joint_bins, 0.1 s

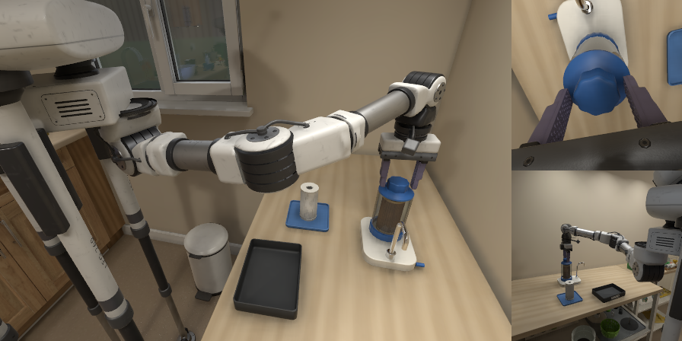R joints 50 98 -84 69 -85 98 137, 844 -161 193, 1 0 -100, -89 46 -1, 59. Torso joints 677. Base. Camera 406 -607 555, 16 85 -50, 97 -22 -6

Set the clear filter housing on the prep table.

128 129 127 128 129 127 161 79 128 128 128 128
